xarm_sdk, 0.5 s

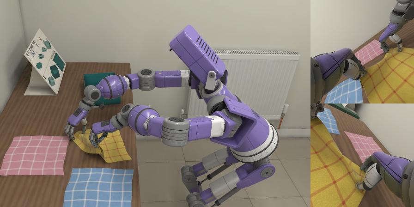R 750 -49 16, 1 0 -100, 79 61 1, 44, tips 15 18 124, 21 76 125, 4 77 126, -13 76 122. L 648 107 95, 26 0 -97, -97 0 -26, 0, tips 13 -42 123, 21 -45 124, 2 -50 126, -12 -46 121. Base. Camera 551 1277 1051, -11 -84 -54, -99 10 6
right.set_servo_cartesian([749.7, -49.3, 16.4, 179.6, 0.0, 127.9])
right.set_gripper_position(387)
right.move_thumb(14.9, 17.6, 124.2)
right.move_index(21.1, 75.9, 125.4)
right.move_middle(3.8, 76.7, 125.5)
right.move_ring(-12.5, 76.3, 121.5)
left.set_servo_cartesian([647.9, 106.8, 94.7, -165.2, 0.0, -89.8])
left.set_gripper_position(0)
left.move_thumb(12.7, -42.4, 123.4)
left.move_index(21.3, -45.3, 124.0)
left.move_middle(1.5, -49.7, 125.7)
left.move_ring(-12.3, -46.5, 121.3)
base.move(0.0, 0.0, 0.0)

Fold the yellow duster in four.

right.set_servo_cartesian([750.0, -49.1, 11.1, 179.6, 0.0, 127.9])
right.set_gripper_position(370)
right.move_thumb(15.0, 19.9, 124.1)
right.move_index(21.1, 73.9, 125.4)
right.move_middle(3.9, 74.0, 125.3)
right.move_ring(-12.6, 73.8, 121.5)
left.move_thumb(19.5, -71.2, 108.4)
left.move_index(18.3, -28.3, 115.0)
left.move_middle(4.6, -39.1, 120.3)
base.move(0.0, -0.1, 0.0)
